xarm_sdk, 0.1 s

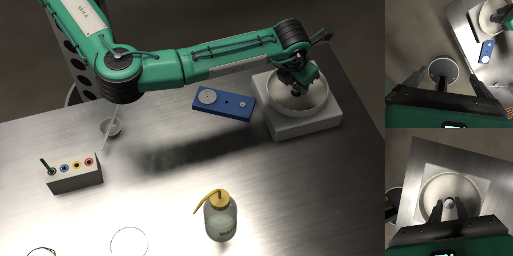R 720 -191 95, 11 24 -96, 90 -43 0, 32. L 501 -10 317, 0 0 -100, 0 -100 0, 110. Camera 863 -990 1097, -28 48 -83, 91 42 -6
right.set_servo_cartesian([719.6, -190.6, 94.5, 179.9, -15.3, 64.8])
right.set_gripper_position(245)
left.set_servo_cartesian([500.7, -9.8, 316.9, -179.9, 0.1, -0.1])
left.set_gripper_position(850)

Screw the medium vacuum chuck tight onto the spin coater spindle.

right.set_servo_cartesian([718.9, -190.7, 93.7, 179.5, -14.8, 91.7])
right.set_gripper_position(292)
left.set_servo_cartesian([500.8, -9.5, 316.7, -179.9, 0.0, -0.1])
